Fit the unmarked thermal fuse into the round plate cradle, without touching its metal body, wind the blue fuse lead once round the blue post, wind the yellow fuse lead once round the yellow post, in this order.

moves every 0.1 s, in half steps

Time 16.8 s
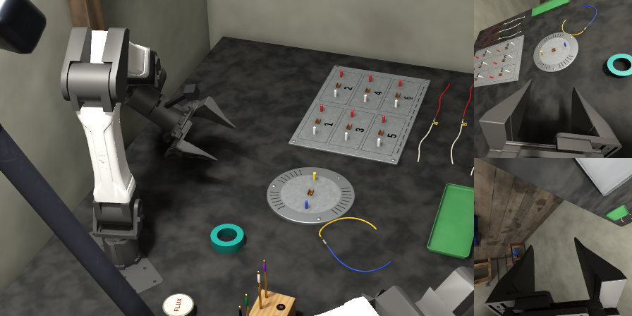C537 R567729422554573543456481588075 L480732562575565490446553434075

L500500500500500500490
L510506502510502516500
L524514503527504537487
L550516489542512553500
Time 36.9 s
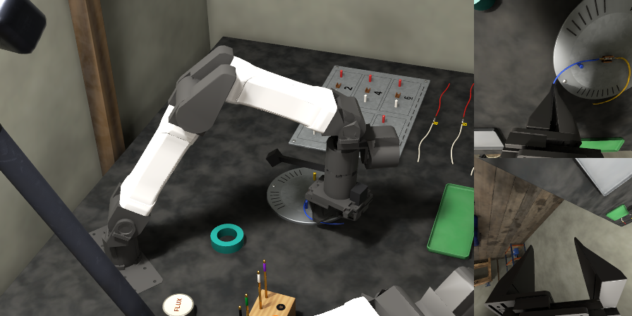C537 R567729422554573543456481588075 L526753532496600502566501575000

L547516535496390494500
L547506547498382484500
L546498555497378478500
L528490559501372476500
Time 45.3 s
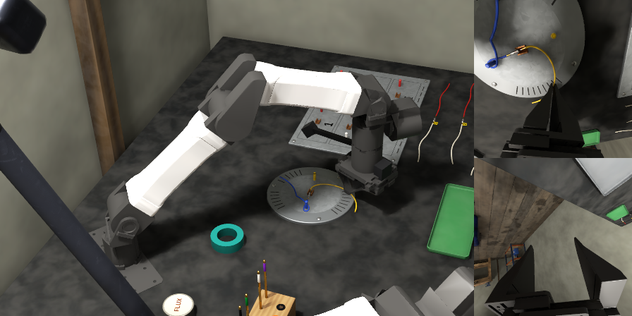C537 R567729422554573543456481588075 L543755556502600508582494557004

hold
L508524502
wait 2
L516510502498492492500
L524496501498482484500
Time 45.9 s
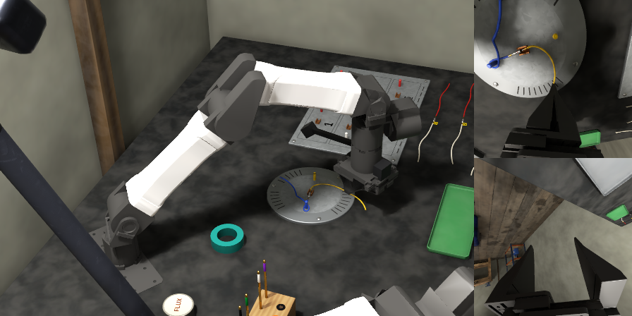C537 R567729422554573543456481588075 L542755555502600507582494557000

L526486509497462474500
L525482519497442464500
L521480533499420458500
L513480546501404456500
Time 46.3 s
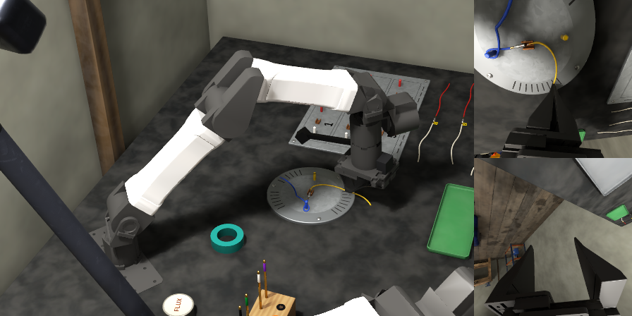C537 R567729422554573543456481588075 L543755557509599508566488574000

L514490554501392460500
L514498556497386466500
L510500554495382470500
L508500558495380472500
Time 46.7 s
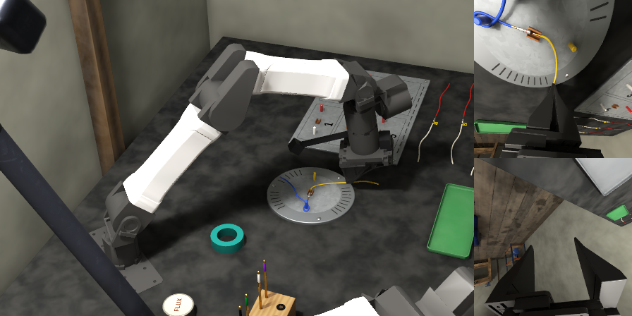C537 R567729422554573543456481588075 L543753564518597513522483596000

L502500556495380474500
L493506550493380476500
L485506544491382478500
L481500543491382478500
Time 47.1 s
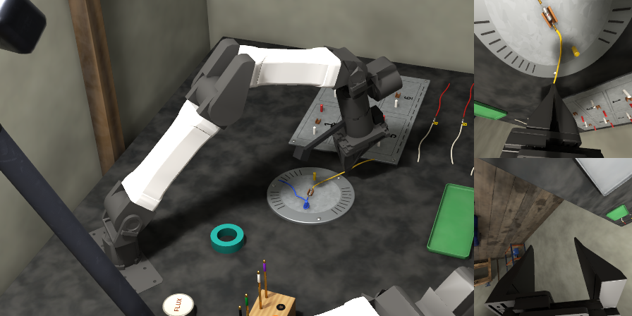C537 R567729422554573543456481588075 L541752571520596520469487594000

L475498543493386480500
L467498541493390480500
L457498539496398484500
L449494537498410488500
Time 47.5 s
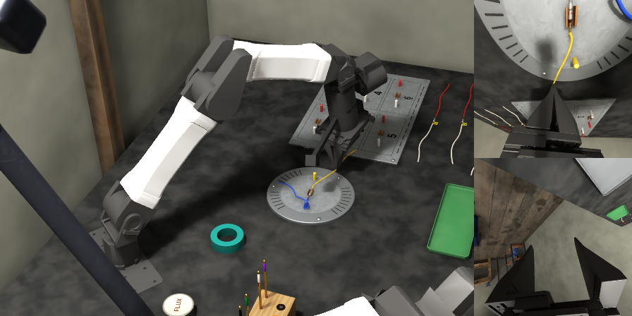C537 R567729422554573543456481588075 L535755576513596524428493570000

L455480533500428490500
L461476527502448494500
L470478517502466496500
hold
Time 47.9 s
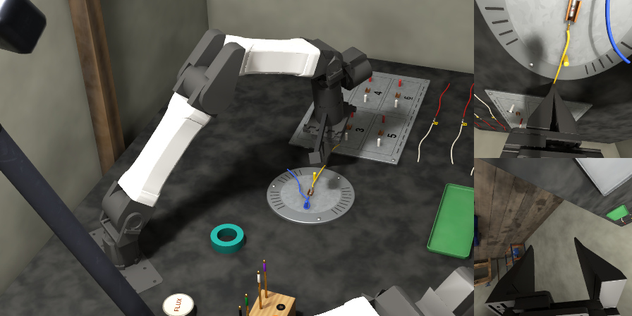C537 R567729422554573543456481588075 L530755580509596525414495551000

hold
L492478504504492498500
hold
hold
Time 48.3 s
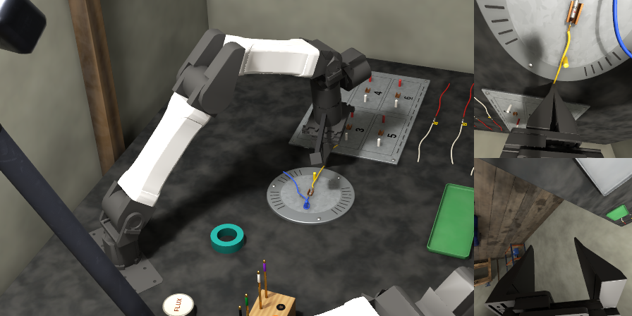C537 R567729422554573543456481588075 L530755580509596525413495548000

hold
L478476505504464500500
L464476505502434500500
L448476503502406500500
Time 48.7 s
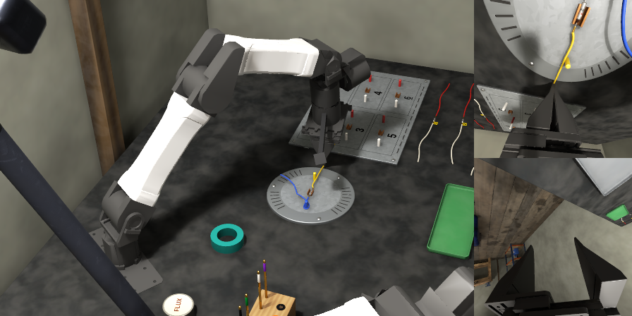C537 R567729422554573543456481588075 L529755580506596526407495538000

L436476504500390498500
L430476498500380498500
L432478490500376496500
L437480478502372494500
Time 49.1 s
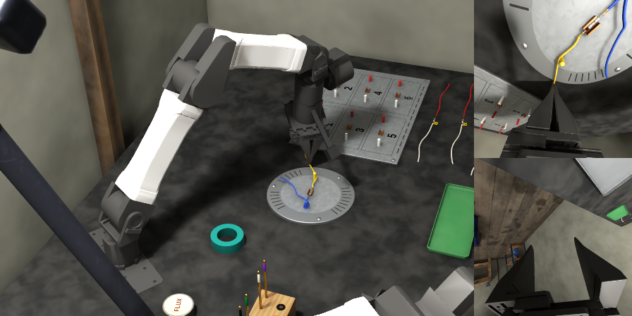C537 R567729422554573543456481588075 L520754579493597524401496488000

L443482466502372494500
L455484457500382494500
L469486453500394492500
L483486450500416490500
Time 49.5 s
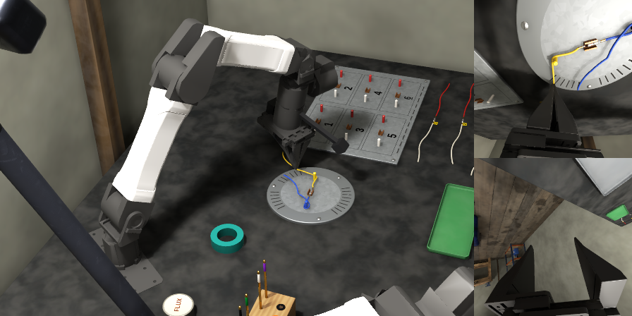C537 R567729422554573543456481588075 L514754573484597517419497441000

L492488446500440488500
L500488444500462490500
L506490442500478490500
L513488450500488492500
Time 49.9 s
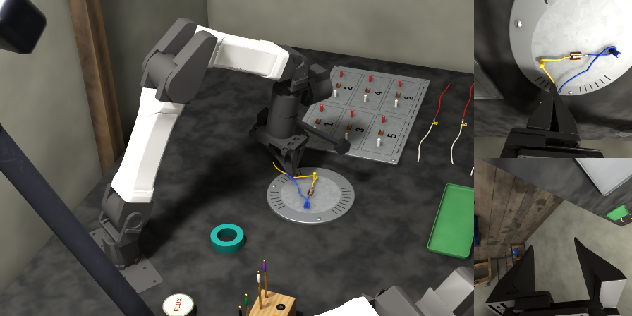C537 R567729422554573543456481588075 L512754565484598513431498428000

L515488460498496492500
L519486469498506490500
L517486479496516488500
L510486494492526486500
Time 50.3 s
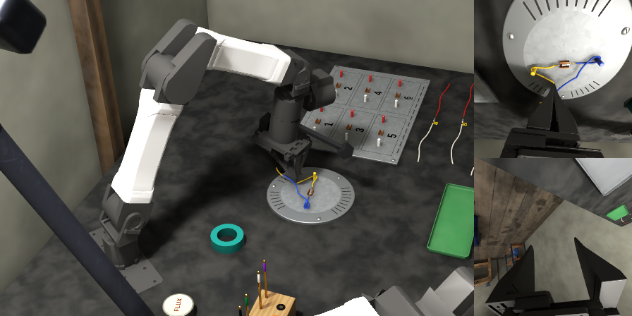C537 R567729422554573543456481588075 L514754561486598512430498429000

L500486506490534484516
L489496518486532486500
L483504523486524488500
L483494519
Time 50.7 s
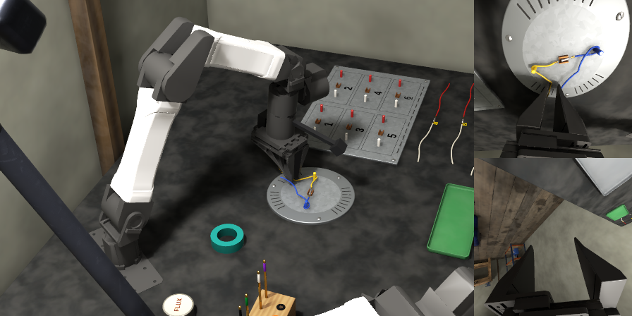C537 R567729422554573543456481588075 L512754564491599508422498437016

L488480504
L494466492
L498452490
L506438496500506494500
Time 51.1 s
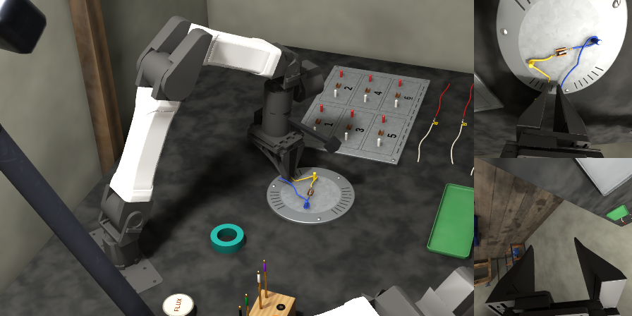C537 R567729422554573543456481588075 L511753564490599505420495440016

L516428506504504490500
L518434507
hold
hold
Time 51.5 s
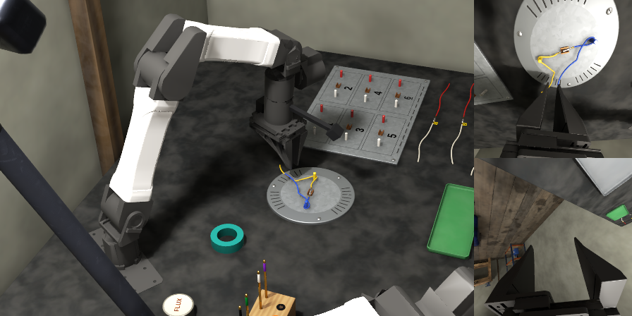C537 R567729422554573543456481588075 L513747565494600507420499440016

hold
hold
hold
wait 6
L505488480486528492500
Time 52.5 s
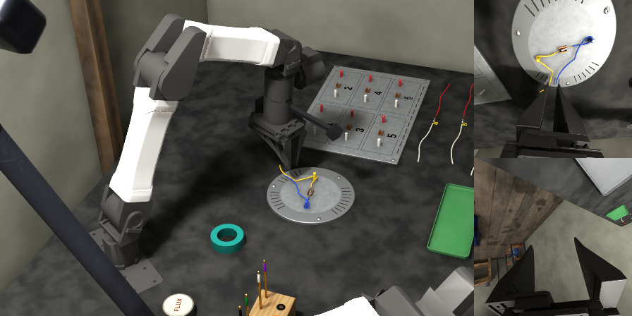C537 R567729422554573543456481588075 L512747565493600506420498440016

L505496462472552489500
L507500454466568485500
L511506454464572483500
L511514458464572483500
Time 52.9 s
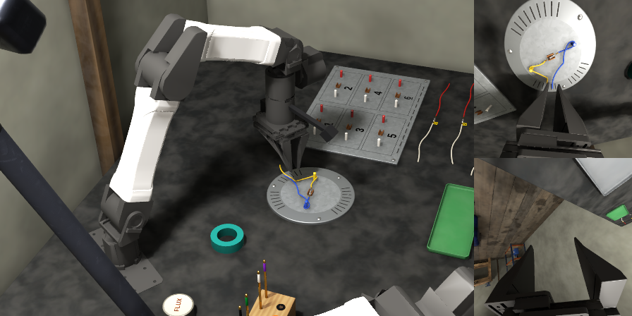C537 R567729422554573543456481588075 L513746560498600497409497460016

L511518464467568481500
L515526478473560479500
L516534490479548481500
L510542494484534484500
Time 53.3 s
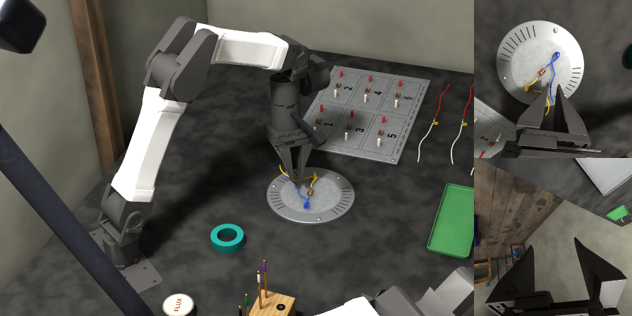C537 R567729422554573543456481588075 L514749556502599484401499487016

L504544496488520490500
L500538494492512494500
L498532492492506498500
L496528492
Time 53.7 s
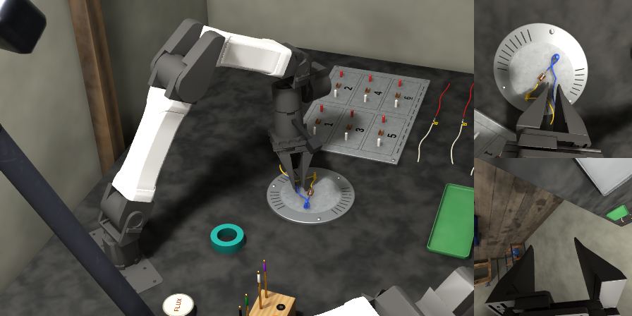C537 R567729422554573543456481588075 L514753555504598480400503495016

L498522494494502502495
hold
L498516496496502502497
hold
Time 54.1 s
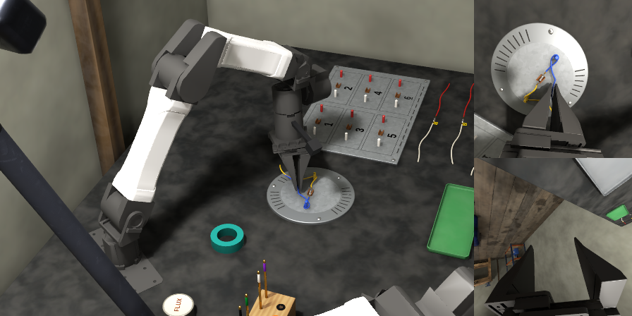C537 R567729422554573543456481588075 L514754555503598479400502495006

L498516496496502500497
hold
hold
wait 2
L506508508508464500500
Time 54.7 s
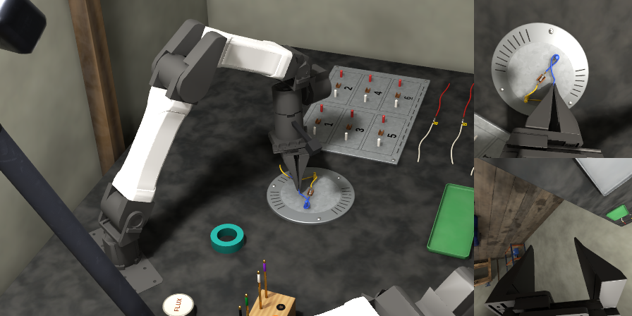C537 R567729422554573543456481588075 L515754555504598480400503495001

L510502516520428499500
L498496510528396503500
L482490501532382507500
L470490487530386511500
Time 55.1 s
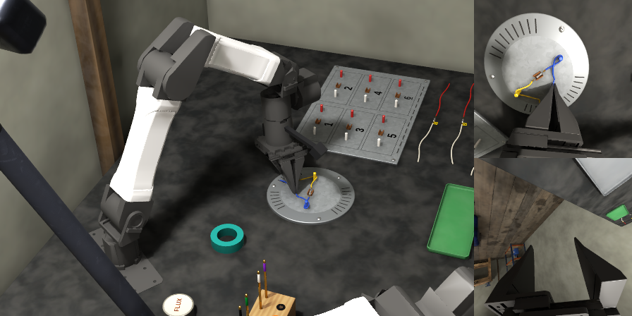C537 R567729422554573543456481588075 L512755554506599488407501464001

L467492473528400511500
L473494463524422513500
L483496456520444513500
L495498456
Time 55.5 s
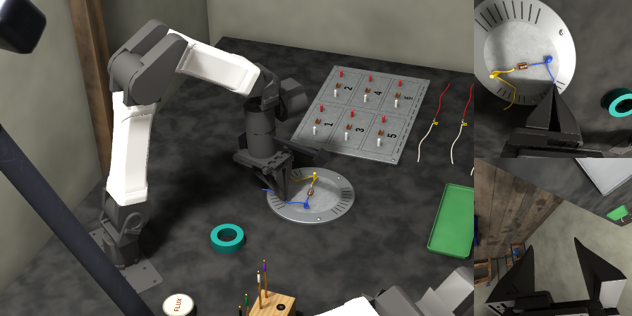C537 R567729422554573543456481588075 L508754546502600499426501433001

L505500458
L515502462506486506500
L527502467502490504500
L535502473500494502500
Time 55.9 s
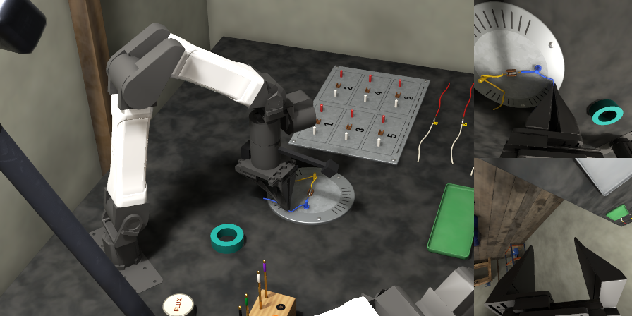C537 R567729422554573543456481588075 L510755540499600502431501428001

L541500481500496502500
L542502489
L536502493500494500500
hold
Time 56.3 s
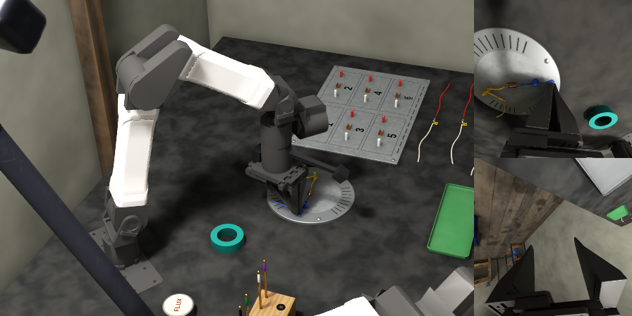C537 R567729422554573543456481588075 L514754537499600502428501430001

hold
hold
hold
L510502498498492502500
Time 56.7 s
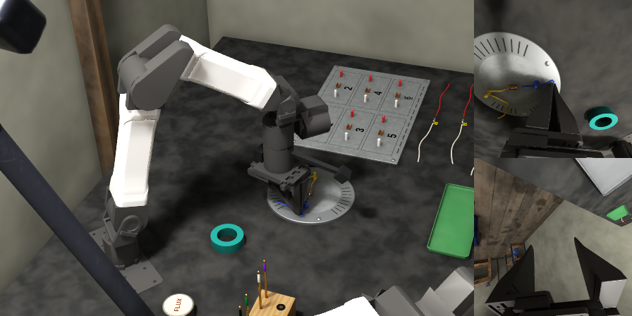C537 R567729422554573543456481588075 L515754536499600502428501431001

L510502496496496502500
L512502494
L514502494496498500500
L516500492498500498500
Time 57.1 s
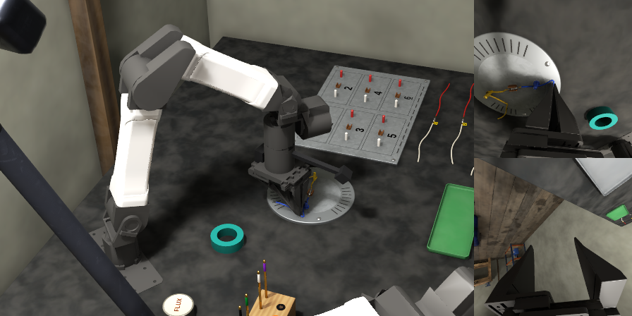C537 R567729422554573543456481588075 L515755536498600502428500431001

L516500492496504496500
L510494496496510490500
L504488502494516484512
L494490508493516482500
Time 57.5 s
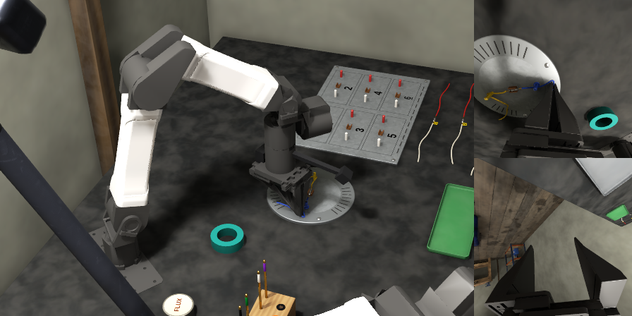C537 R567729422554573543456481588075 L516754536500600501427501432012

L482490509492512484500
L482484509
L490476504494506492500
L496470496496506496500
